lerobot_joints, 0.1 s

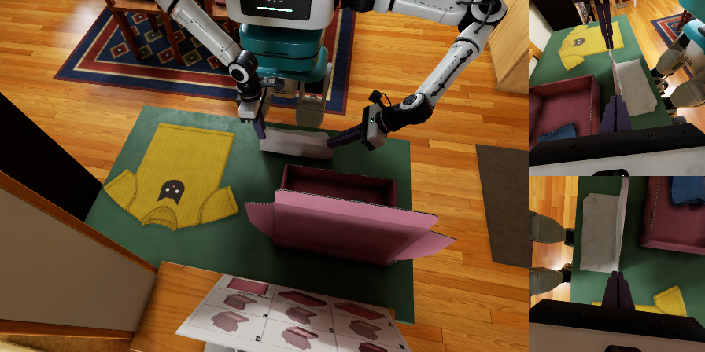R joints 124 6 -132 108 -62 40 -11, 396 4 110, 6 15 -99, 100 -1 6, 2. L joints 92 79 -109 109 131 -54 -82, 393 228 114, 4 -71 -70, -100 0 -5, 2. Torso joints 326. Base. Camera 968 180 903, -46 -15 -87, -22 97 -5
{"right_j1.pos": 124.1, "right_j2.pos": 5.8, "right_j3.pos": -131.6, "right_j4.pos": 107.6, "right_j5.pos": -62.1, "right_j6.pos": 40.5, "right_j7.pos": -10.9, "right_grip.pos": 2, "left_j1.pos": 91.6, "left_j2.pos": 79.1, "left_j3.pos": -109.5, "left_j4.pos": 109.5, "left_j5.pos": 130.6, "left_j6.pos": -53.9, "left_j7.pos": -82.1, "left_grip.pos": 1, "t1.pos": 326.0, "forward.pos": 0.0, "left.pos": 0.0, "turn_left.pos": 0.0}

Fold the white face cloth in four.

{"right_j1.pos": 126.0, "right_j2.pos": 4.4, "right_j3.pos": -132.9, "right_j4.pos": 111.3, "right_j5.pos": -64.7, "right_j6.pos": 37.3, "right_j7.pos": -6.2, "right_grip.pos": 0, "left_j1.pos": 90.6, "left_j2.pos": 82.1, "left_j3.pos": -109.7, "left_j4.pos": 112.3, "left_j5.pos": 129.2, "left_j6.pos": -52.6, "left_j7.pos": -83.1, "left_grip.pos": 0, "t1.pos": 326.0, "forward.pos": 0.0, "left.pos": 0.0, "turn_left.pos": 0.0}
